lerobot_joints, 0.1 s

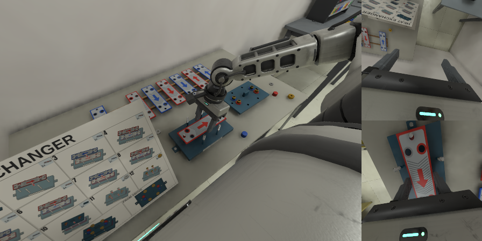R joints 94 80 -122 120 -96 59 -50, 321 -311 885, 0 17 -98, 100 0 0, 57. L joints -21 141 38 65 132 -113 10, 411 368 1352, 0 0 -100, 0 100 0, 110. Torso joints 468. Base. Head -36 52. Camera 101 -44 1333, 50 -36 -79, -59 -81 0
{"right_j1.pos": 93.8, "right_j2.pos": 79.8, "right_j3.pos": -122.2, "right_j4.pos": 120.3, "right_j5.pos": -96.3, "right_j6.pos": 58.7, "right_j7.pos": -50.3, "right_grip.pos": 52, "left_j1.pos": -21.3, "left_j2.pos": 141.0, "left_j3.pos": 38.4, "left_j4.pos": 64.5, "left_j5.pos": 132.1, "left_j6.pos": -112.5, "left_j7.pos": 10.3, "left_grip.pos": 100, "t1.pos": 467.6, "forward.pos": 0.0, "left.pos": 0.0, "turn_left.pos": 0.0, "pan.pos": -36.1, "tilt.pos": 52.1}

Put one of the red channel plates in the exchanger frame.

{"right_j1.pos": 91.4, "right_j2.pos": 78.3, "right_j3.pos": -123.0, "right_j4.pos": 118.7, "right_j5.pos": -97.6, "right_j6.pos": 55.8, "right_j7.pos": -50.0, "right_grip.pos": 43, "left_j1.pos": -21.3, "left_j2.pos": 141.0, "left_j3.pos": 38.4, "left_j4.pos": 64.5, "left_j5.pos": 132.1, "left_j6.pos": -112.5, "left_j7.pos": 10.3, "left_grip.pos": 100, "t1.pos": 467.6, "forward.pos": -0.1, "left.pos": 0.0, "turn_left.pos": 0.0, "pan.pos": -36.1, "tilt.pos": 52.1}
